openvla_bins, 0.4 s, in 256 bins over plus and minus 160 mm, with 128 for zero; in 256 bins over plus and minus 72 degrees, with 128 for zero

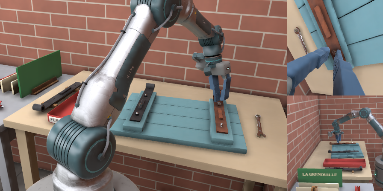R 300 11 1095, 19 94 27, -62 -10 78, 16. Base. Camera 518, 4 -91 -41

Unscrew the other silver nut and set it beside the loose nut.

133 128 129 150 206 149 48 128 128 128
